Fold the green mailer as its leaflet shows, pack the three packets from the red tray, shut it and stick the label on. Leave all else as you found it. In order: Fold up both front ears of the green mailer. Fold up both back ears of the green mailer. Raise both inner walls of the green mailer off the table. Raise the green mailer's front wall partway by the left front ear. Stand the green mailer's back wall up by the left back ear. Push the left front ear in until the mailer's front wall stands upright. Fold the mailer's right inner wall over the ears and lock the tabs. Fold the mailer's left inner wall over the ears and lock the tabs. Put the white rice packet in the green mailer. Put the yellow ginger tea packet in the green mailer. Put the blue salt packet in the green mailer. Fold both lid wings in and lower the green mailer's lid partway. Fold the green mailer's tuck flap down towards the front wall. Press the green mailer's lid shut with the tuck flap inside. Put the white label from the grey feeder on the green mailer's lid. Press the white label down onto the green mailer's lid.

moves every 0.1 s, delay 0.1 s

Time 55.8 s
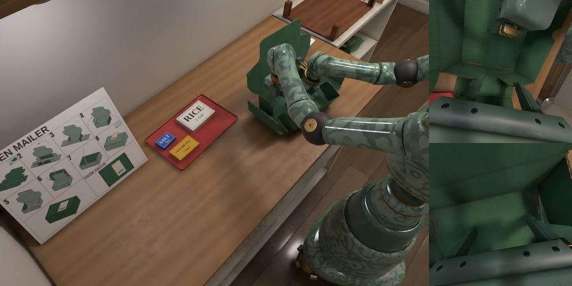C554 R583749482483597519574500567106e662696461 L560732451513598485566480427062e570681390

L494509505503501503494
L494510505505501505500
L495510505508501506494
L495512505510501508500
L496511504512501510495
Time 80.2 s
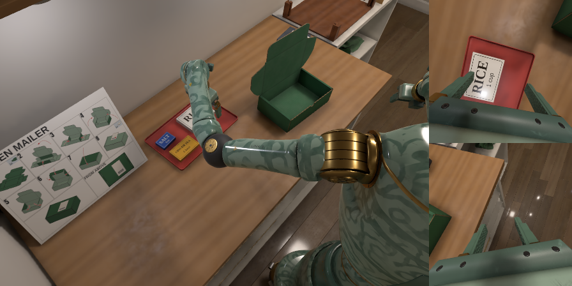C554 R664718447509586551598500481060e674718368 L491732453514597519578501437110e501684373

hold
hold
L490507503499501500496
L480514507498502501493
L478517508498503501500
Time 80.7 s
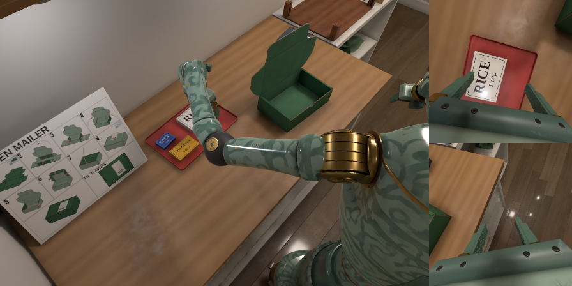C554 R664718447510586551598500481060e674718368 L488734454515597518577500437110e502684375

L479518507498502502500
L487521504499501502500
L496524501
L499521500
L500516500
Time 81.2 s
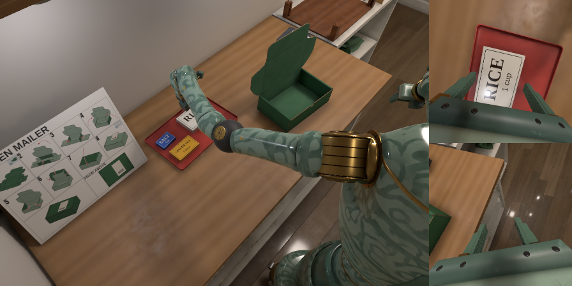C554 R664718447510586551598500481060e674718368 L481746456515598515575499434103e508684385

L500508500
hold
hold
hold
hold
L500499499500500500460
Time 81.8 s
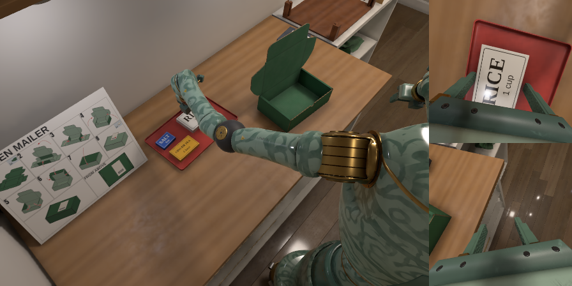C554 R664718447510586551598500481060e674718368 L481749457514598516576500434103e510685386

L500499499500500500460
L500500500500500500460
L500500500500500500490
L500494500500500500490
L500484500500500500490
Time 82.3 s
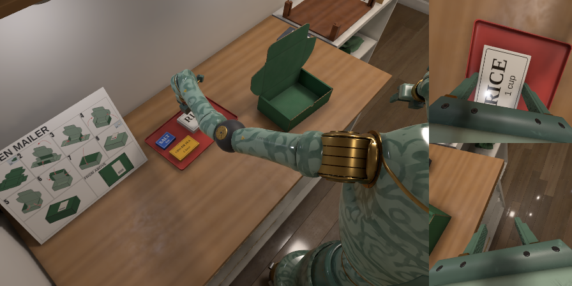C554 R664718447509586551598500481060e674718368 L481749456514598516576500434090e510685386

L500471499
L500459499
L511460495
L531471486500501500500
L545481478500502499500
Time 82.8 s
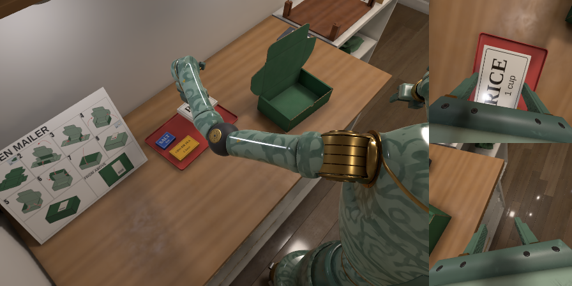C554 R664718448510586551598500481060e674718368 L484732455513598516576501435090e505682381

L549484474500503499500
L550484473
L550484474499502498500
L549486474499503498500e491490481
L549489473e495495485
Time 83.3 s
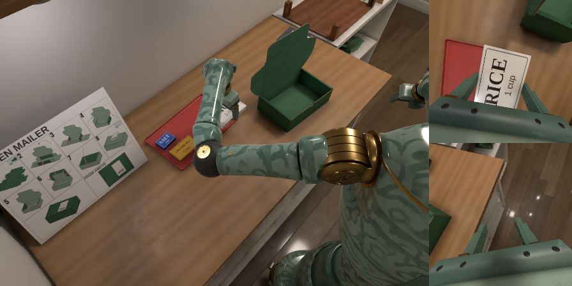C554 R664718447510586551598500481060e674718368 L510724442513598516573501432090e496679363

L550493477499502499500
L553496484499503499500
L554498496e504503517
L553499509500502499500e514516530
L551499521500502499500e523525540
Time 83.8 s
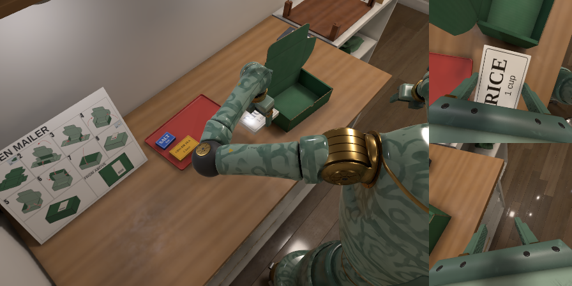C554 R664718447510586551598500481060e674718368 L538722434514598514571500429090e495677362

L548498530501502499500
L545498535501502499500
L544497537501503500500
L542498538
L540498541501502500500e545510540
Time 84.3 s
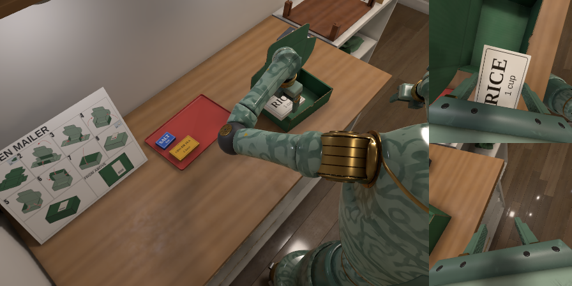C554 R664718447510586551598500481060e674718368 L563722451515598513567500426090e511688386

L534498544e546506536
L529498546501501499500e546500533
L521498536
L510498518
L502498505
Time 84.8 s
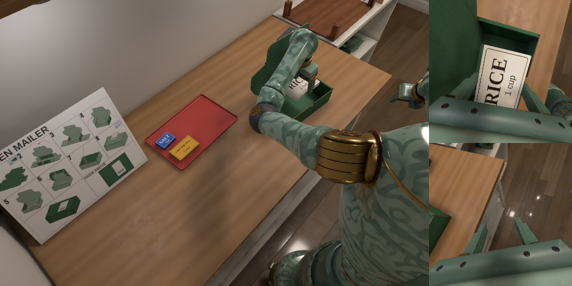C554 R664718448510586551598500481060e674718368 L578721473516598513566499425090e535690405

L499499500501500500500
hold
hold
hold
L499514500
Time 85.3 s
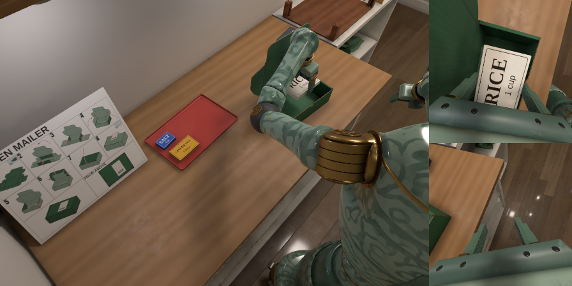C554 R664718447510586551598500481060e674718368 L578721473516598514566500425090e536690406

L499530501
L500536501
L500535501
L499535500
L499534499
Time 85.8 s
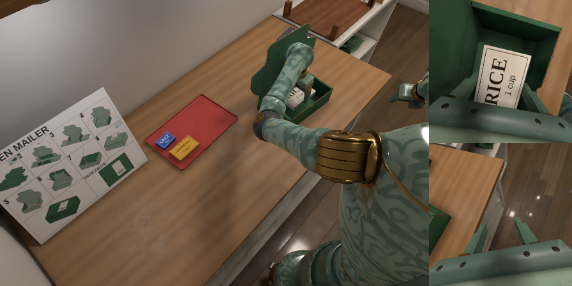C554 R664718447510586551598500481060e674718368 L578738474516598513566500425090e538695403

L500526499
L501516500
L501508499
L500504499500500500512
hold
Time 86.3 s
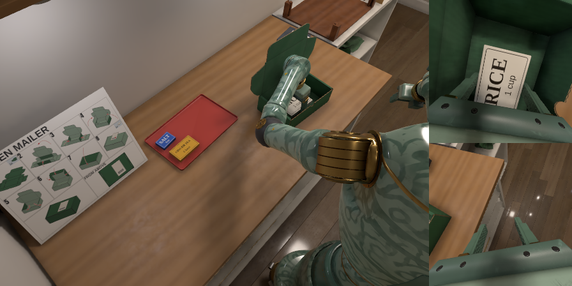C554 R664718447509586551598500481060e674718368 L578749474516598514566500425090e540699400

hold
hold
L500498500
L500487500
L500475499
L500463499
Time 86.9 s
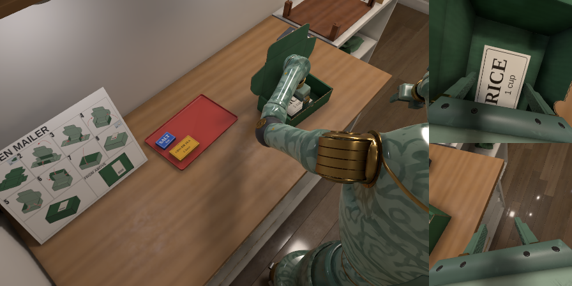C554 R664718447510586551598500481060e674718368 L578747474516598513566500425102e540699400

L500455499
L501452500
L499454496500500500497
L491471478e479493494
L482490459499499500500e466503477
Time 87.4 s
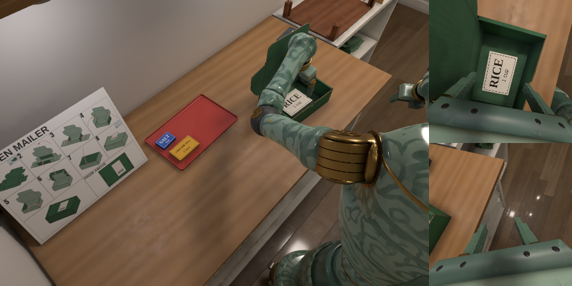C554 R664718447509586551598500481060e674718368 L578724473516598514566500425099e535691405

L473500452498499500500
L467501455498499501496
L462501459498499501500
L458501463498498500500e461489460
L455501467498498500500e464486459
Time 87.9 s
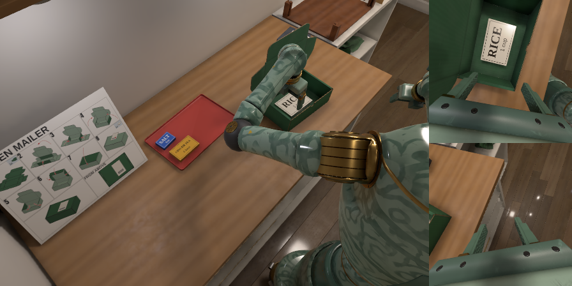C554 R664718447509586551598500481060e674718368 L560721449514598514568501426095e510688383

L453501470498499500495e466480459
L451501472498499501500e468475458
L450500473499498501497e472471457
L450500476499498501500e478472459
L450499479e487485463
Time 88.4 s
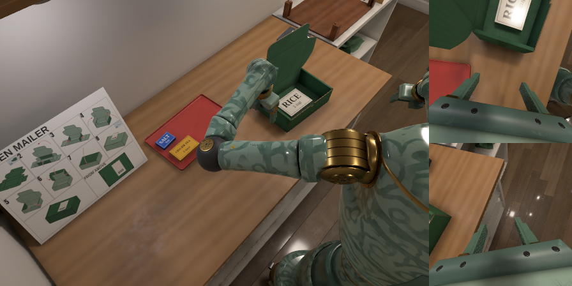C554 R664718447509586551598500481060e674718368 L537722435513598513570500429087e496678365

L448500482499499501500e496503468
L446501484498498501495e501512473
L446504485
L447509485499498501500
L447513485499498502500
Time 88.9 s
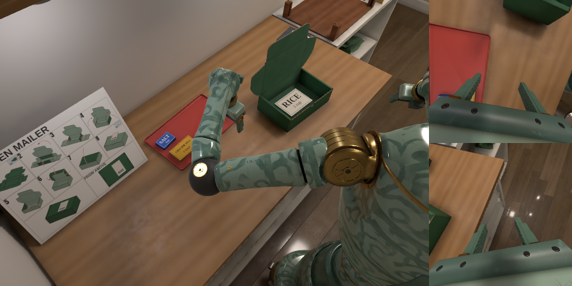C554 R664718447509586551598500481060e674718368 L509722426513598512571499430082e494679348

L447514485499498502495
L447515485499498502500e505511497
L447515485e505510501
L449515486499498501500e503506505
L453514487499498502500e501503507
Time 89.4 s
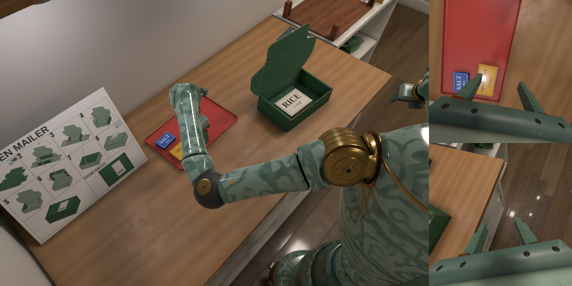C554 R664718447509586551598500481060e674718368 L480729418511599511573500432077e496685344

L470509491e501503505
L488503496500499501497
hold
hold
hold
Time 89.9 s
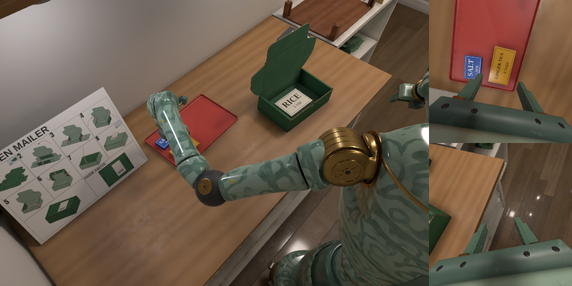C554 R664718447509586551598500481060e674718368 L467733414510599511575500434074e497686346

hold
L500500500
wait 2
L508512508
L515525516
L512529512
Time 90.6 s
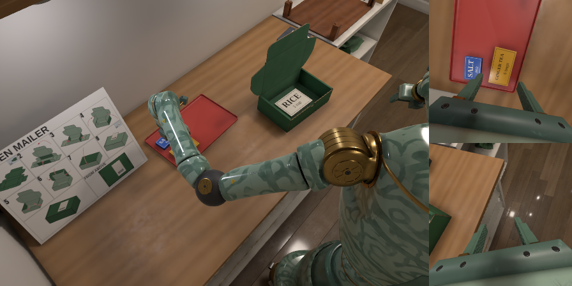C554 R664718447510586551598500481060e674718368 L468735416510599511575500434074e497687347

L504527504
L501522500
L500515499
L500507500
hold
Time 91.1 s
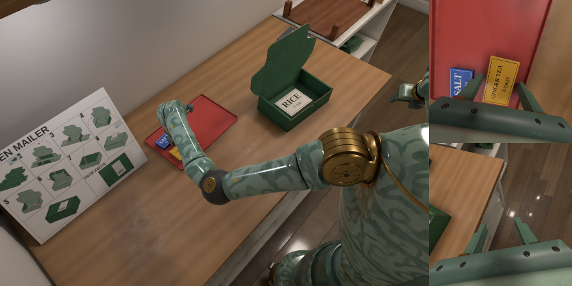C554 R664718447510586551598500481060e674718368 L471748419510599511575500434074e501692350

hold
L500500499500500500460
L500500499500500500460
L500500500500500500460
L500499500500500500490
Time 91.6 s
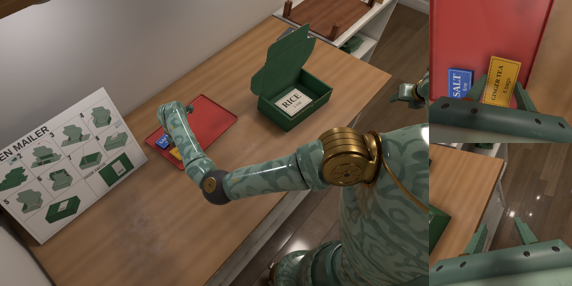C554 R664718447509586551598500481060e674718368 L471749419510599511575500434057e501693350

L500498500500500500490
L500489500500500500490
L500477499
L501465499
L504460500
L521468504499501500500
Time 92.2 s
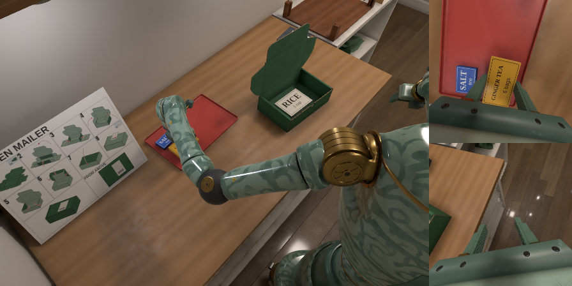C554 R664718447510586551598500481060e674718368 L471740419509599511575500434056e498689349

L540478509e497494496
L550484511500502499500
L552485512
L551485511500502499500
L550485511500502499500
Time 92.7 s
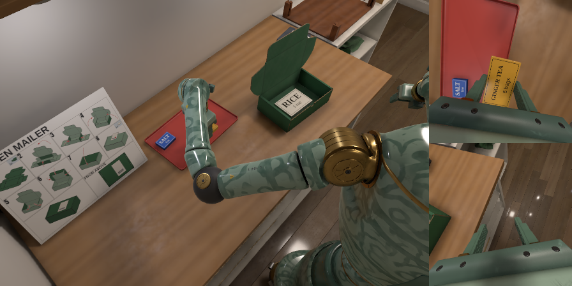C554 R664718447510586551598500481060e674718368 L491727424509599510574501432056e496683347

L551486511500502499500e495485514
L552489512e495483518
L552493512500502499500e496482522
L552497512e499485526
L551499513e505498529
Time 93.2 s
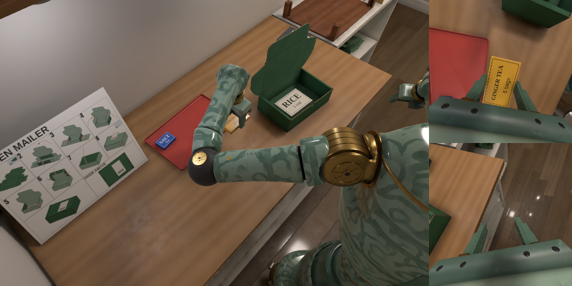C554 R664718447510586551598500481060e674718368 L521722430509599509571500430056e493672359

L551499515501501499500e513517532
L550499519501502499500e521528537
L549499524500502499500
L547499527500502499500
L546498529501502500500
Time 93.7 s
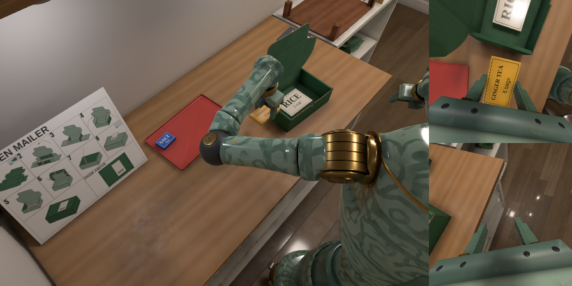C554 R664718447510586551598500481060e674718368 L545722439510599509570499428056e501682375

L544498531501502500500
L542499533501502500500
L538499536501502500500e542510535
L534499540
L527499543501501500500
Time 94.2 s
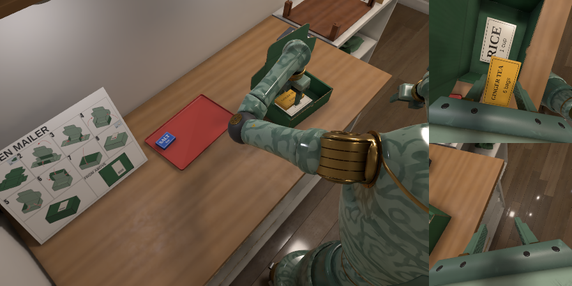C554 R664718447510586551598500481060e674718368 L570721459510599508566499425056e526689401

L520499542
L511500527
L504500510
hold
L499500500
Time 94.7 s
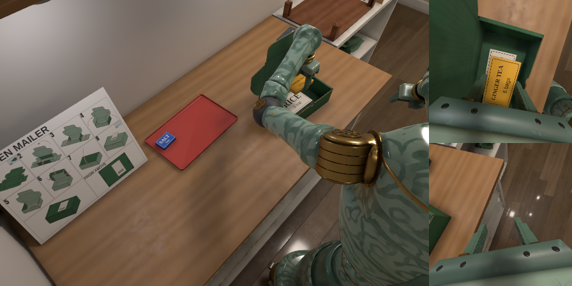C554 R664718448510586551598500481060e674718368 L578721473510599509566500425056e538687408

L499500500
hold
hold
hold
hold
L500499499
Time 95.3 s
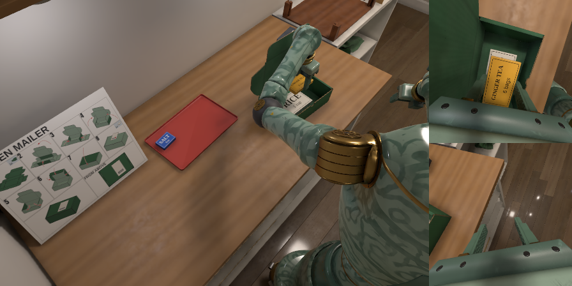C554 R664718447510586551598500481060e674718368 L578721473510599509566500425056e538687408

hold
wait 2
L500519500
L500537500
L500545499
L500542500501501500500e508520489
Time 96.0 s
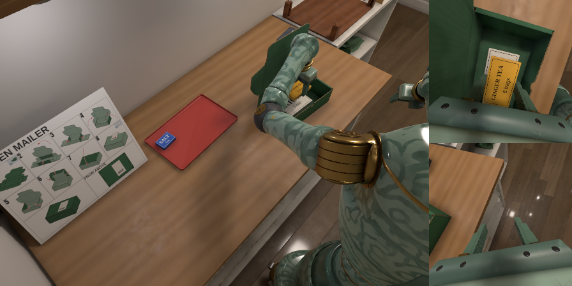C554 R664718447510586551598500481060e674718368 L578732473510599508566499425056e539691407

L500531500
L500518499
L500509499
L500504500500500500512
hold
